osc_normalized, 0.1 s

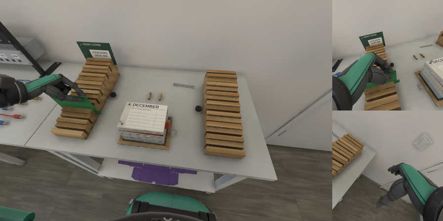R 404 -404 258, 1 1 -100, 100 0 1, 96, tips 15 -12 123, 21 106 124, 4 106 125, -13 107 122, -28 104 102. L 413 355 123, 18 -47 -86, -98 -8 -16, 0, tips 15 -40 124, 24 -53 126, 6 -53 125, -10 -40 65, -21 -39 58. Base. Head 8 45. Camera 143 11 465, 59 10 -80, 14 -99 -2

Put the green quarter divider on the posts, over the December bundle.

[0.000, 0.000, 0.000, 0.000, 0.000, 0.000, -1.00, 0.000, 0.000, 0.000, 0.000, 0.000, 0.000, 0.000, 0.000, 0.000, 0.000, 0.000, 0.000, 0.000, 0.000, 0.000, 0.000, 0.000, 0.000, 0.000, 0.000, 0.000, 1.00, 0.000, 0.000, 0.000, 0.000, 0.000, 0.000, 0.000, 0.000, 0.000, 0.000, 0.000, 0.000, 0.000, 0.000, 0.000, 0.000, 0.000, 0.000, 0.000, 0.000]
